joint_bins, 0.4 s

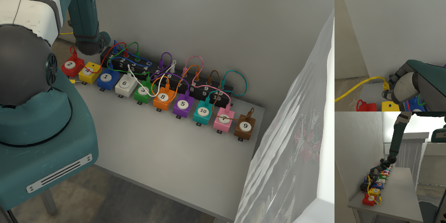R joints -51 79 88 -37 61, 433 522 859, -14 67 -73, 99 12 -8, 2, tips 14 35 124, 16 59 125, 7 45 63. Torso joints 831. Base. Camera -12 -411 1653, 46 48 -75, 79 -60 9

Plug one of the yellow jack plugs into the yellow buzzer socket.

128 148 108 129 130 0 128 127 128 128 129 128 128 128 128 128 128 128 128
